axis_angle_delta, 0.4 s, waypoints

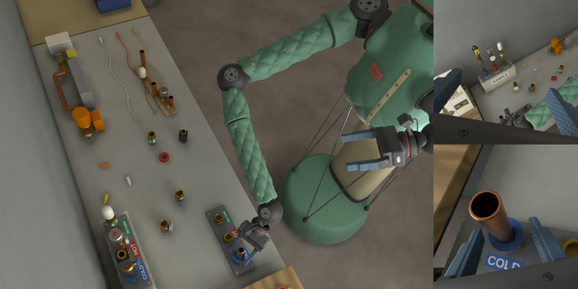R 801 257 59, 65 30 -70, 41 -91 0, 60. L 567 260 660, 82 -42 -38, -55 -75 -37, 110. Base. Camera 1135 555 1523, -27 -44 -86, -90 43 6

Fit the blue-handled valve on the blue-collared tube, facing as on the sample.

right position: -4.0 -2.6 5.0; rotation: 0.01 -0.02 -1.00 2.2
left position: 0.0 0.0 0.0; rotation: 0.91 -0.38 -0.19 0.1
base: 0.0 0.0 0.0
